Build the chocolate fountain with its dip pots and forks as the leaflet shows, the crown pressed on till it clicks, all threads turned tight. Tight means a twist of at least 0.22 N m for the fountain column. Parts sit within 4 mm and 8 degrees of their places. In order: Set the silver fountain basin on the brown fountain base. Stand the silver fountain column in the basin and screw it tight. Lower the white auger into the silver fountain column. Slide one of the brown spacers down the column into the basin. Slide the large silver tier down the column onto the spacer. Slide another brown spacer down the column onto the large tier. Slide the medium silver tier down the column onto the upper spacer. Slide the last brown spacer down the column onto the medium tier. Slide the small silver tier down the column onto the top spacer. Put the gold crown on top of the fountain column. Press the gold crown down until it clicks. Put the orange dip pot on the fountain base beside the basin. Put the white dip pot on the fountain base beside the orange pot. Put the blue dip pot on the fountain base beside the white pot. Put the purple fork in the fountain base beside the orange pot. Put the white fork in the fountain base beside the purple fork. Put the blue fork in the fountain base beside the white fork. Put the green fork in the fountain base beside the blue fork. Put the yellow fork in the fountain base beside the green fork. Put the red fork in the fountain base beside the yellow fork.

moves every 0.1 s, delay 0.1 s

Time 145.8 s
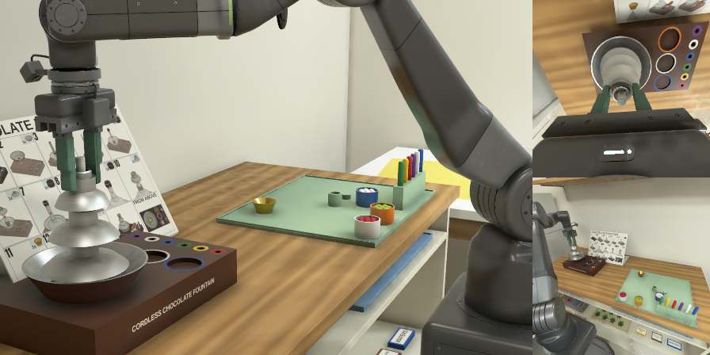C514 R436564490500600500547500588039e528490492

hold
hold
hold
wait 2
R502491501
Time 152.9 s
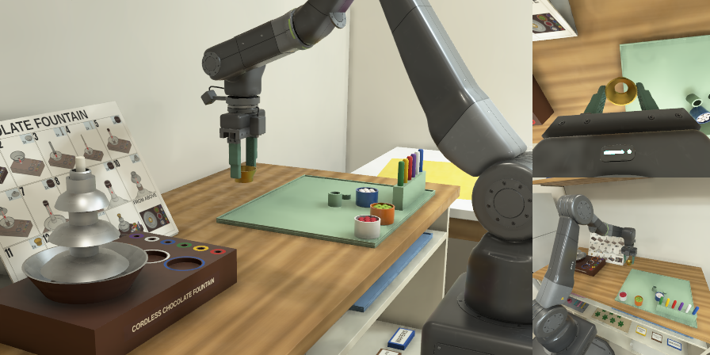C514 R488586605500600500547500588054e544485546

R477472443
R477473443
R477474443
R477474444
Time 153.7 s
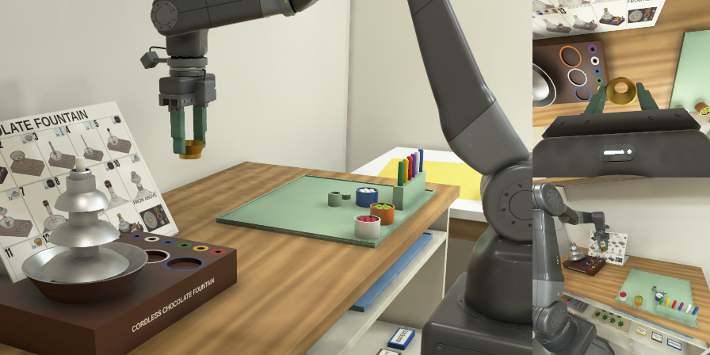C514 R465563555500600500547500588054e546476521

R477477443
R477478443
R477478443
R476479442
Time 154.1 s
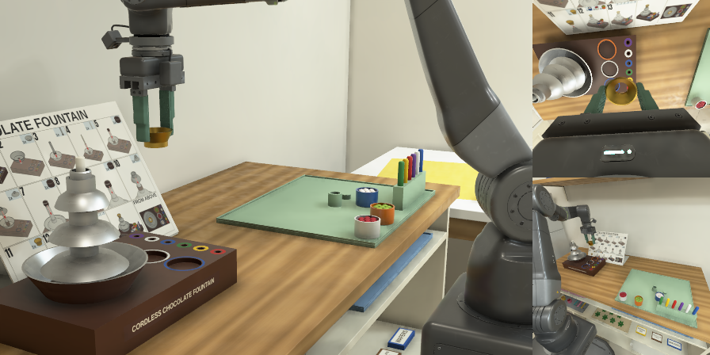C514 R454553530500600500547500588054e544477511

R476481442
R476483442
R477486443
R480494449
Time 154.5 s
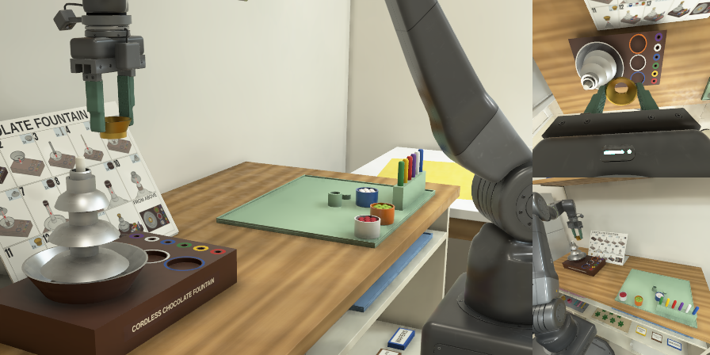C514 R442545505500600500547500588054e536482501

R484502459
R491508476
R497510490
R501506498
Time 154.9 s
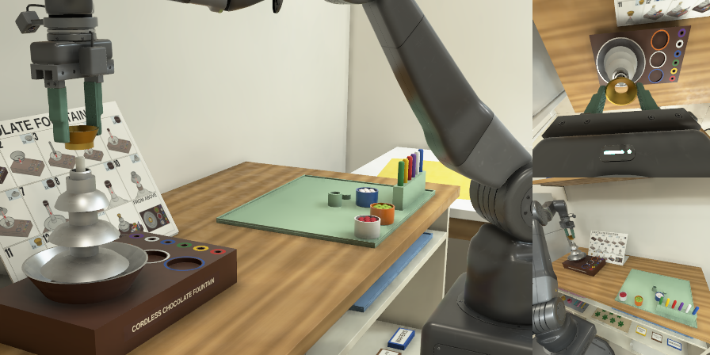C514 R436547489500600500547500588054e529489493

hold
R501499501
hold
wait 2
R502499502
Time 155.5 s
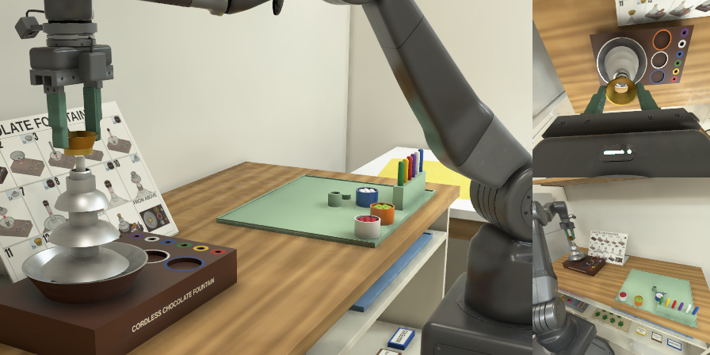C514 R436548489500600500547500588054e528489493

R503499502
hold
R502499501
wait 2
R501504501
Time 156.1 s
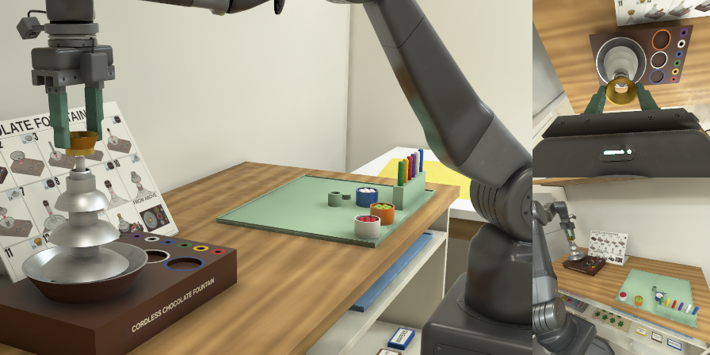C514 R436548490500600500547500588054e529488493

R501510501
R501513501
R501513500
R501511500
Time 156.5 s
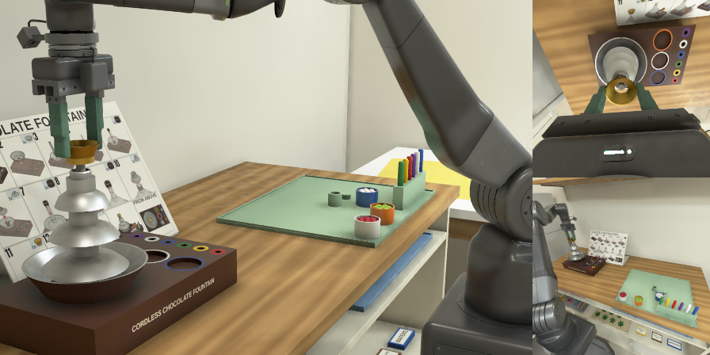C514 R436552490500600500547500588054e529489493

R501508500
hold
R502500501
hold
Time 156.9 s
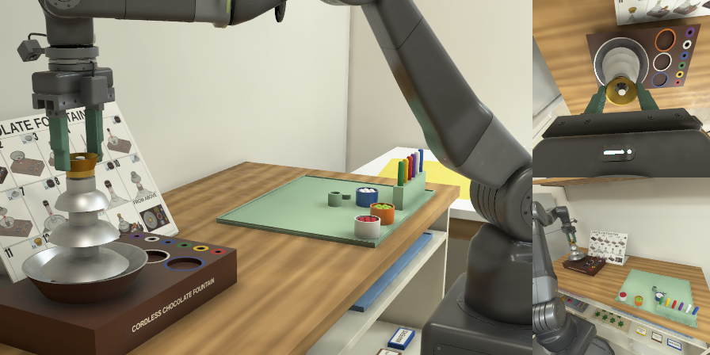C514 R436556490500600500547500588054e528489493

hold
R502499501500500500516
hold
hold
hold
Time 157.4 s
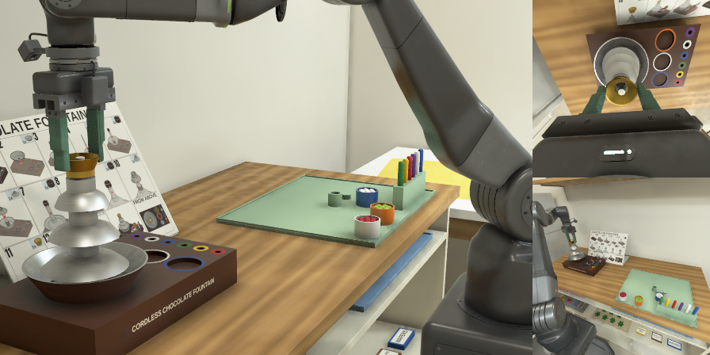C514 R436556490500600500547500588068e528489493

R501499500
hold
hold
hold
R502494500
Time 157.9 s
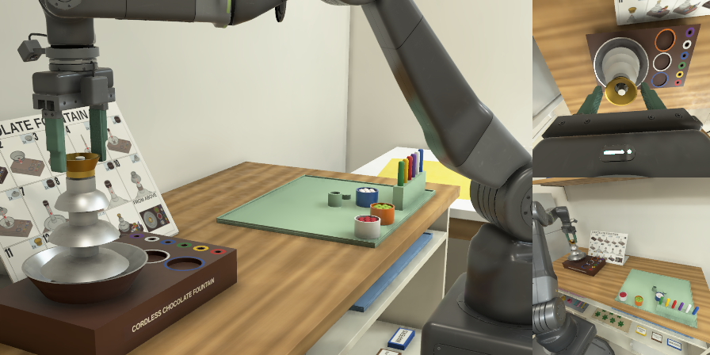C514 R436556490500600500547500588070e528489493

R502490500
R502488501
R502488501
R502492501
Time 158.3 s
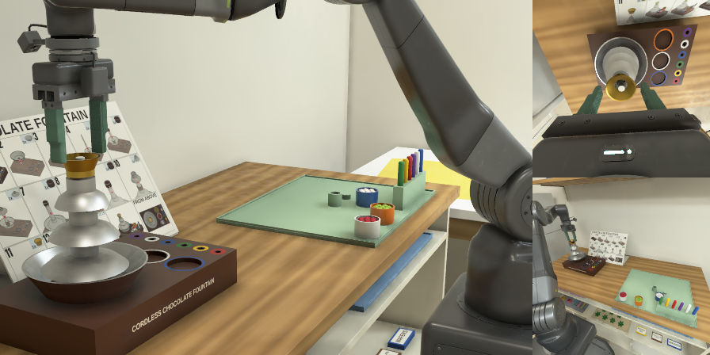C514 R436553490500600500547500588070e529489493

hold
hold
R501499500500500500473
hold
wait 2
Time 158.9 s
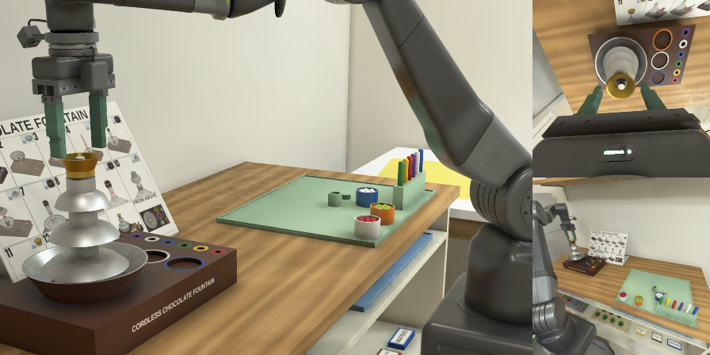C514 R436551490500600500547500588070e529489493

hold
hold
R502500501
R502503501
R501505500
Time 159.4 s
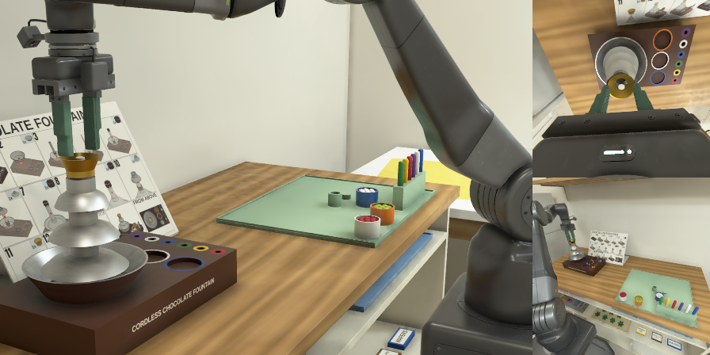C514 R436551490500600500547500588043e529489493

R501507500
R502507500
R502510501
R502513501
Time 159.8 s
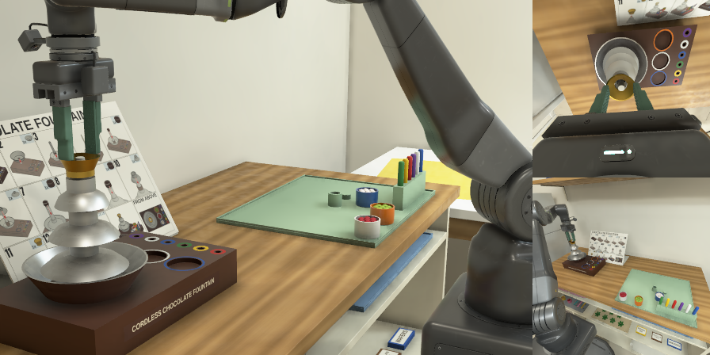C514 R436553490499600500547500588043e529488493

R501516500
R501517500
hold
hold
R501508500
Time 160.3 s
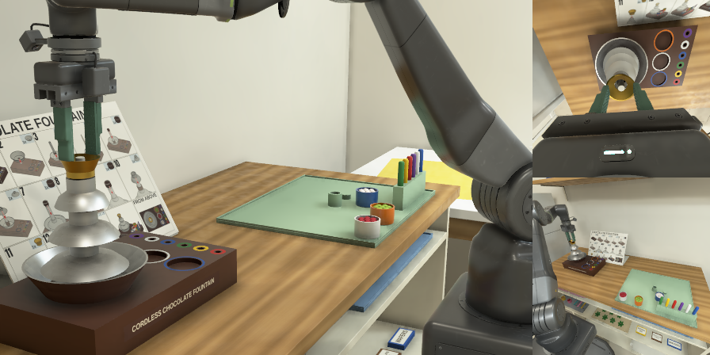C514 R436553490499600500547501588043e529488493

R502498500
R503485501
R506474505
R517480517
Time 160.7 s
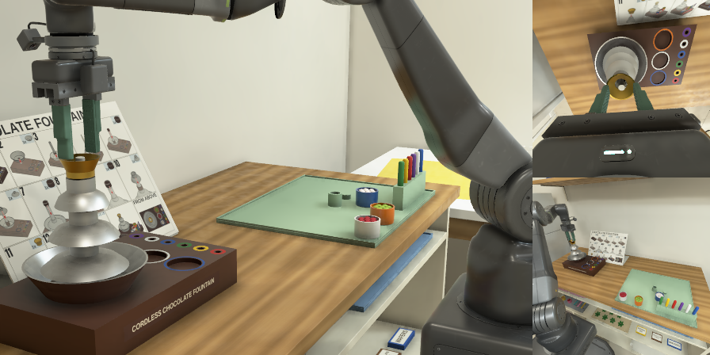C514 R436552490500600500547500588043e529489493

R530494529
R540504539
R545510544
R547514546
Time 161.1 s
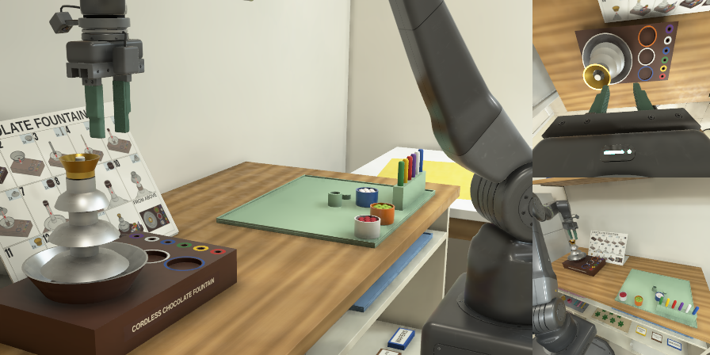C514 R445547498500600500547500588043e540480499

R547516546500500500506
R547516546
R547516546501500500511
R546517546
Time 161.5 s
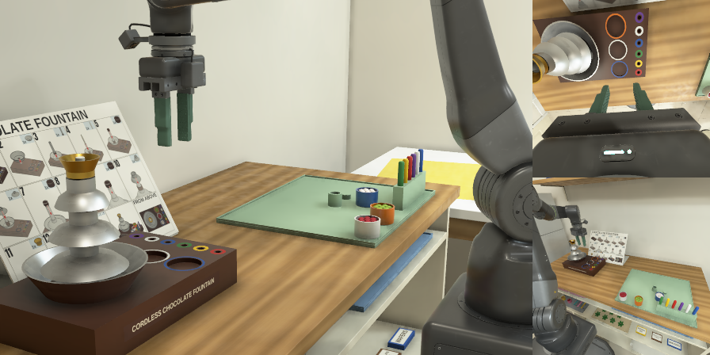C514 R468554521500600499547501588043e556471506

R546518545500500500505
R546518545
R546518545501500499504
R546518545
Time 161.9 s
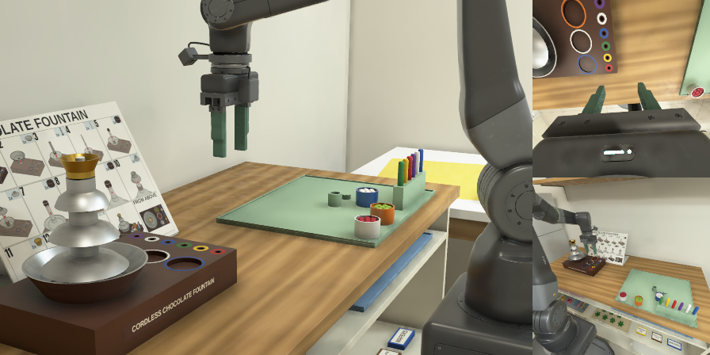C514 R488562540499600499547501588059e569467512

R545518545
R545519546
R545519546
R545520545
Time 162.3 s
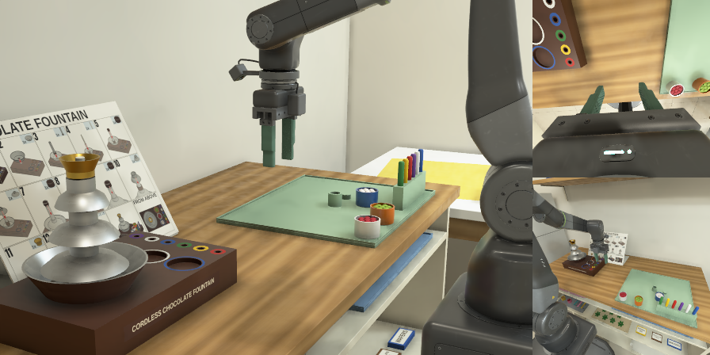C514 R509571560500600500547500588063e576465516

R545520545
R544520545
R544520546
R544521546
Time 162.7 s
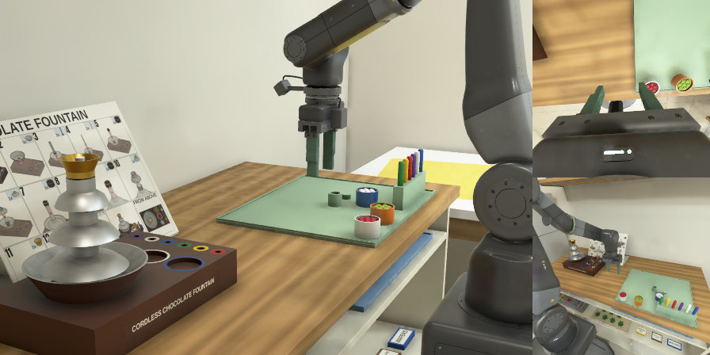C514 R529580579500600500547500588063e577466522

R544521545
R544522545
R542522544
R537522538
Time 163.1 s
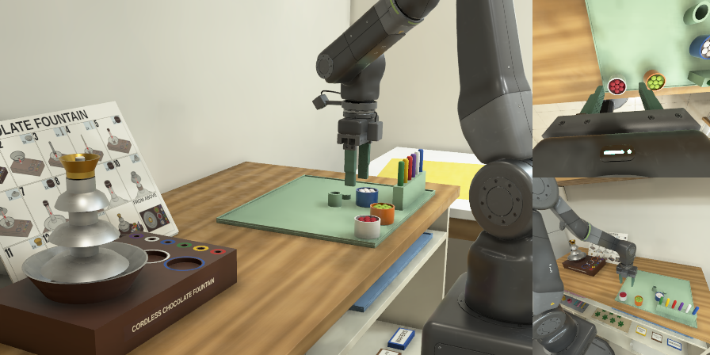C514 R549589598500600500547500588063e576468535

R530520531
R519516520
R509512510
R503506504
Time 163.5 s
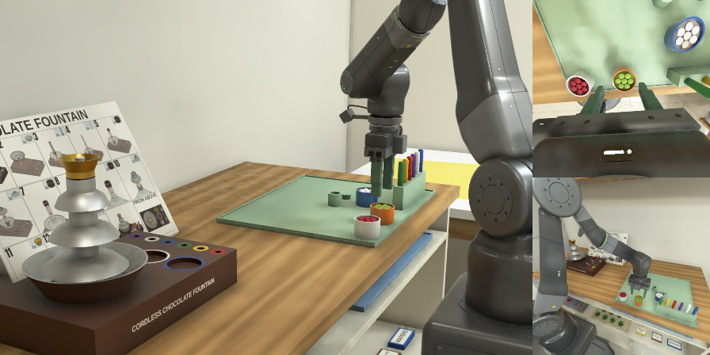C514 R563598611500600500547500588063e577473548

hold
hold
hold
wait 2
R499500498
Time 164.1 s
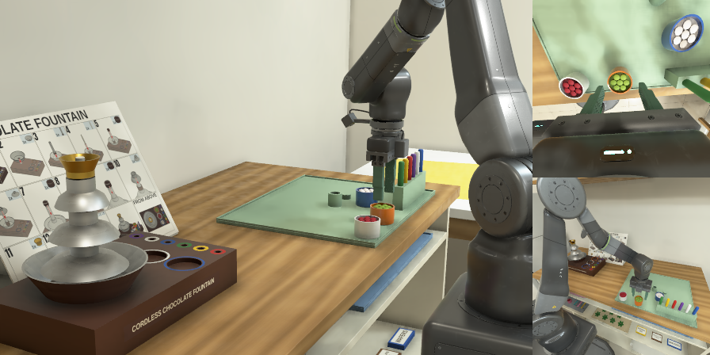C514 R563600612500600500547500588063e576474550

R499500497
hold
hold
hold
R500505499
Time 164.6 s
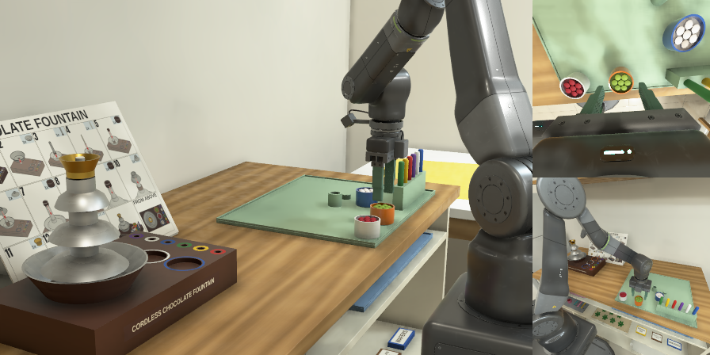C514 R563600612500600500547500588063e576474550

R500511499
R499517499
R499521499
R500518499
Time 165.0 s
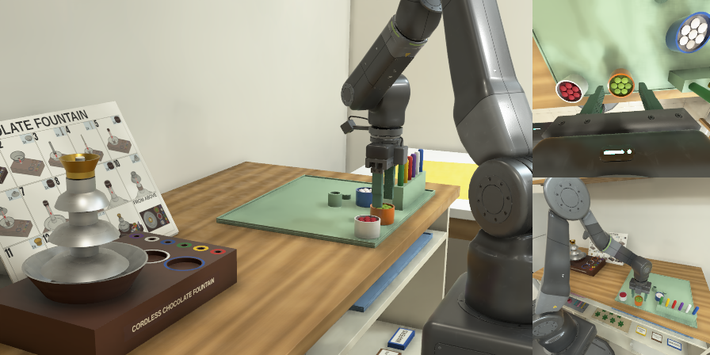C514 R563603612500600500547500588063e574475553

R500511499
R500505499
hold
hold
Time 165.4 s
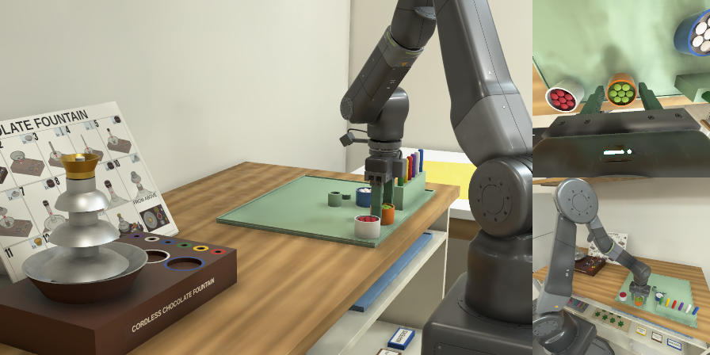C514 R563610612500600500547500588063e572478557

R501499499500500500484
hold
hold
R500499499
hold
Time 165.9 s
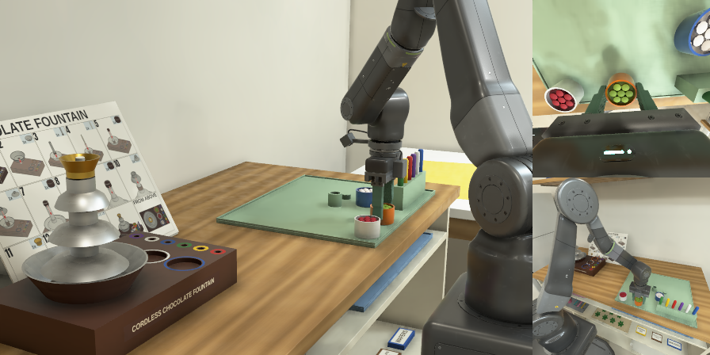C514 R563610612500600500547500588051e572478557

hold
R500499499500500500495
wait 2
R499491499
R497481497
R485474488
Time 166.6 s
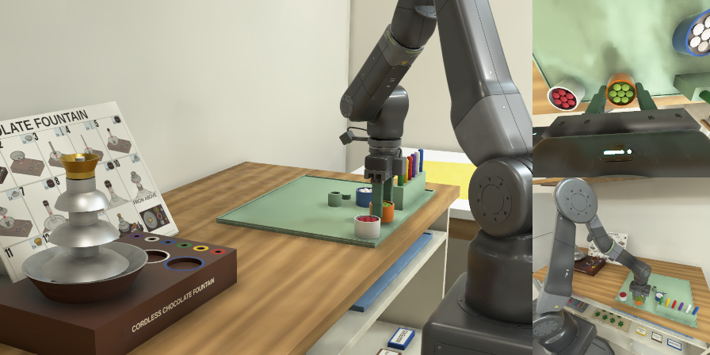C514 R563608612500600500547500588051e573477556

R470471478
R458475469
R451481465
R448487463
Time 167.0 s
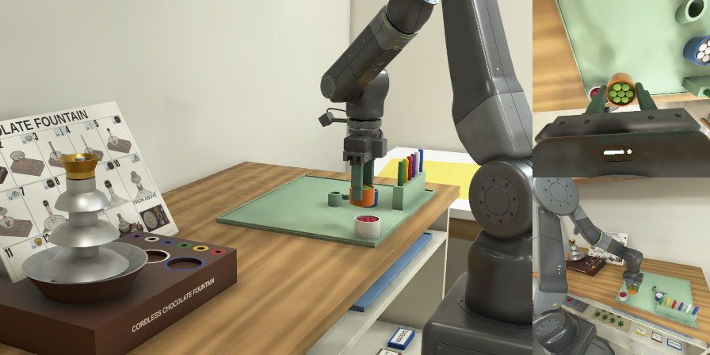C514 R548597602501600500547499588051e572472544

R447490463
R447493462
R447494462
R447495462
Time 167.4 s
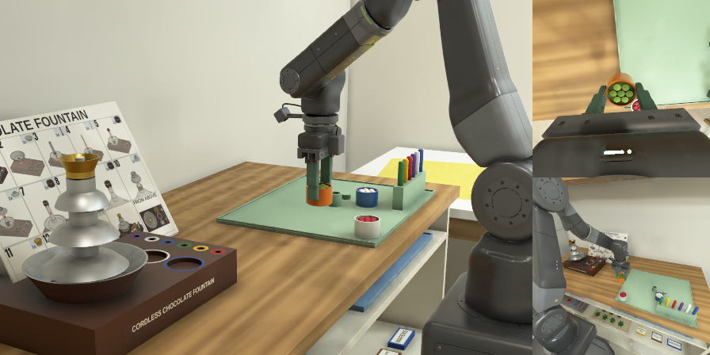C514 R527593589501600500547499588051e566471534

R447495463
R447496463
R447497462
R446497462
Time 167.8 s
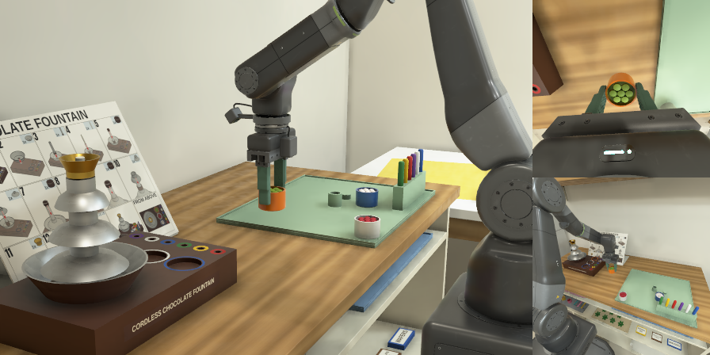C514 R504591573501600500547499588051e557473527

R446497463
R447498463
R447499463
R447499463
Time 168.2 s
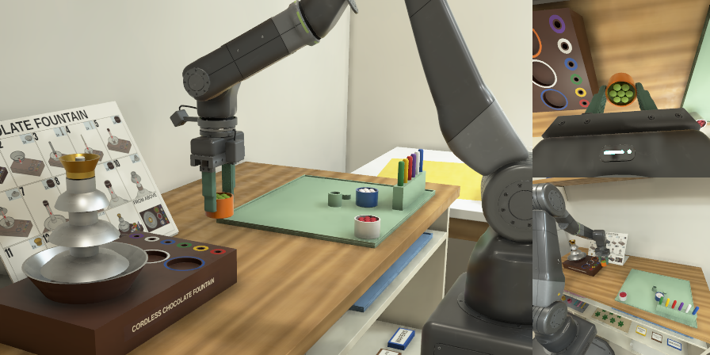C514 R480590557501600500547499588051e546477522

R447500463500500501500
R447501463
R449502464
R456503469
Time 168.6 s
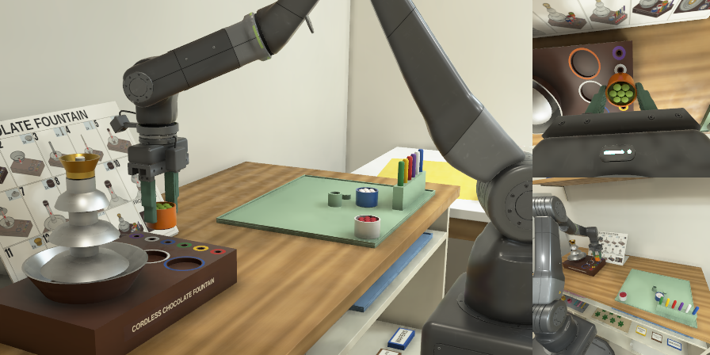C514 R453591539501600501547499588051e532485515

R465505476
R478507485
R489508492
R496504497
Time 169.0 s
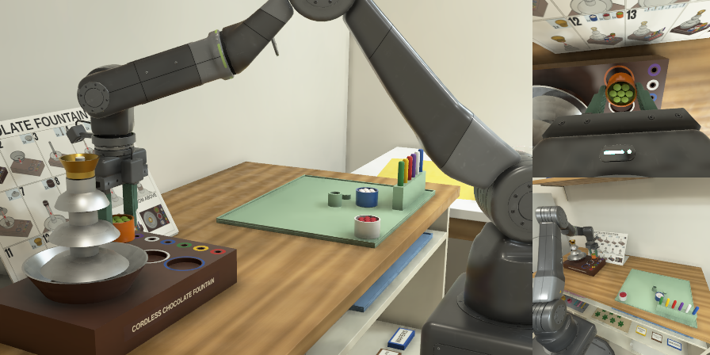C514 R439594530500600500547499588051e521494511

hold
hold
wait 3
R502499502
hold
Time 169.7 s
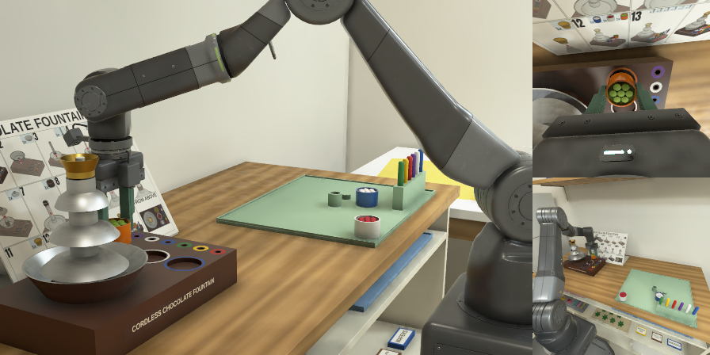C514 R438594530500600500547500588051e520496510

R502498502
hold
hold
R502505500
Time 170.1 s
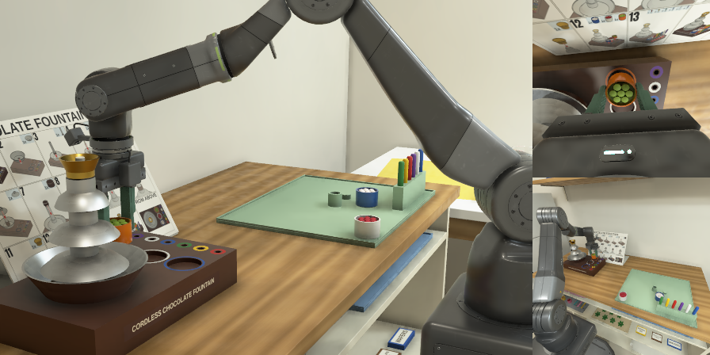C514 R438594530500600500547500588051e520495511

R502511499499500500500
R501512499
R501510500
hold
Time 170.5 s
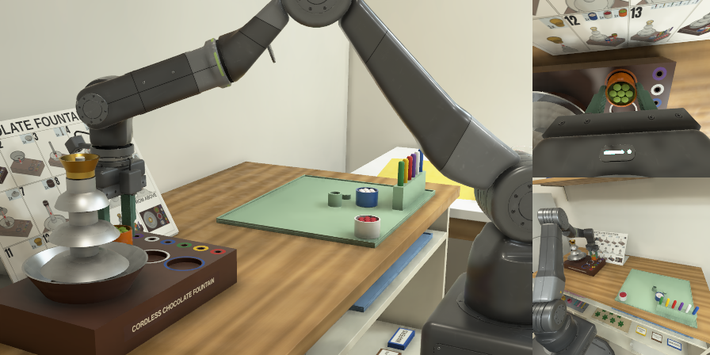C514 R439598530500600499547500588051e519497511

hold
hold
R501500501500500500513
hold
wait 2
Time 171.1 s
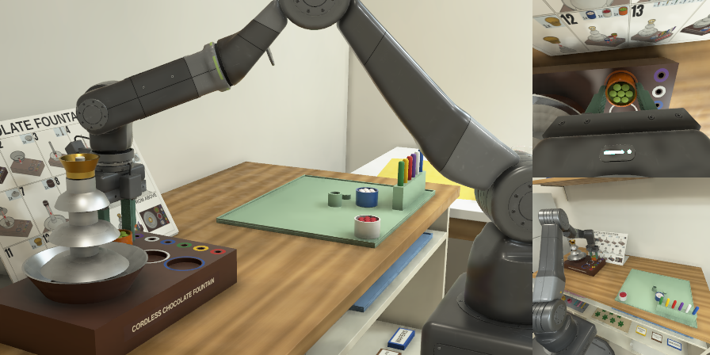C514 R439599530500600500547500588055e518497511

hold
hold
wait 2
R501491500
R502482500
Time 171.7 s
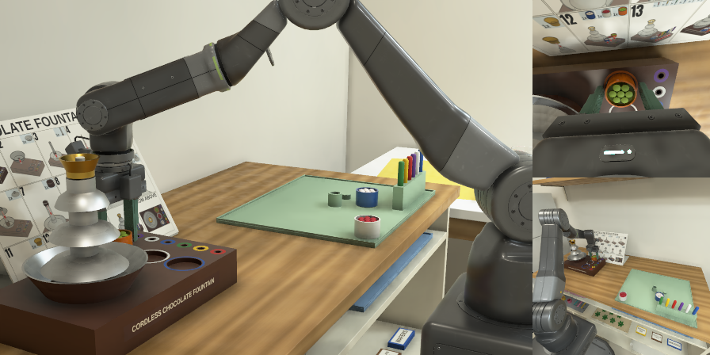C514 R439600530500600500547500588064e518497511

R509478504
R518479509
R533483518
R547490526
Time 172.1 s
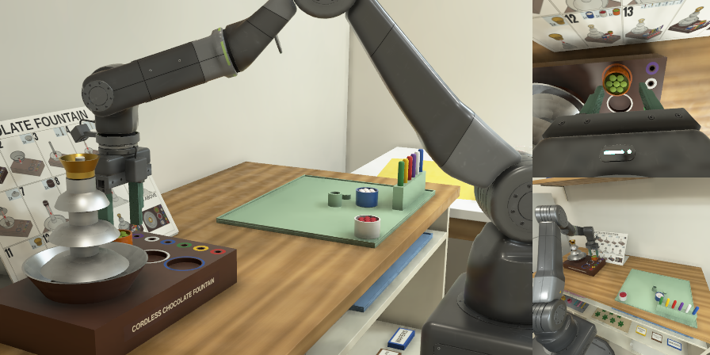C514 R442592532500600500547500588064e523492511

R555495530
R557498531
R558500531
R558501531
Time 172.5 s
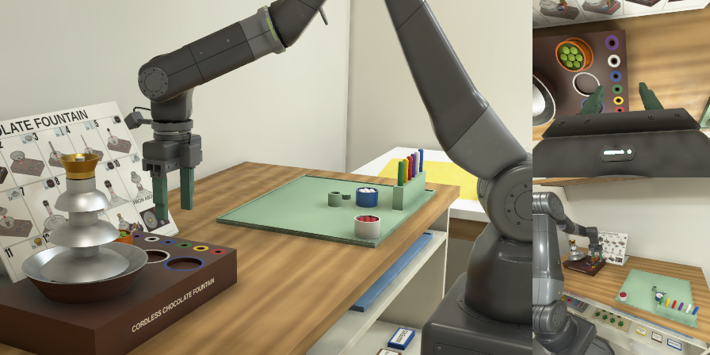C514 R465589544500600499547501588064e538481516

R557501531
R557502531
R557503531
R558503531
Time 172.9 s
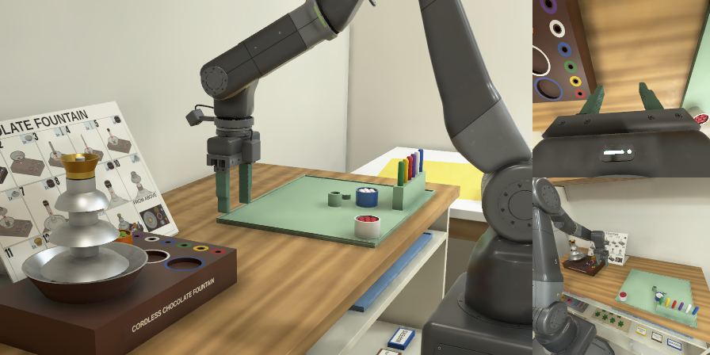C514 R490590557500600499547501588064e553473521

R558503531
R557504531
R556504531
R557505531
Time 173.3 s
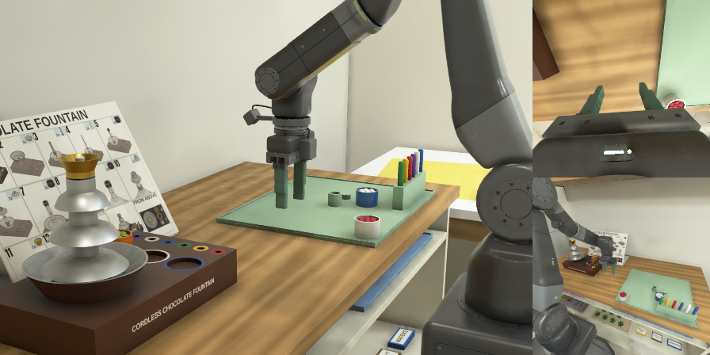C514 R515592570500600499547501588064e565469525

R556507531
R554508530
R547509526
R538510521
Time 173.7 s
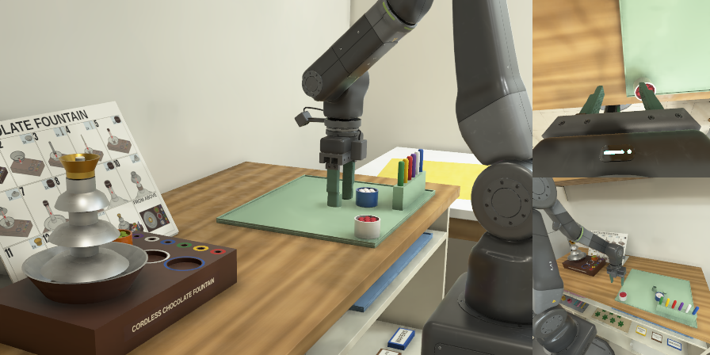C514 R540595583500600499547501588064e573468530

R525510514
R512509508
R504505503501500500500
hold
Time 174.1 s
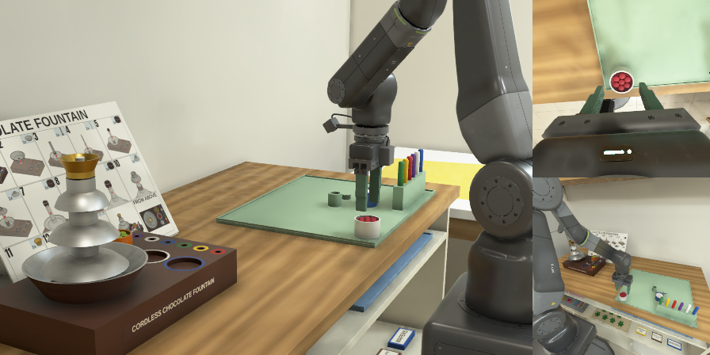C514 R552599589500600499547501588064e575469535

hold
R500500499
R500501499
R500505499
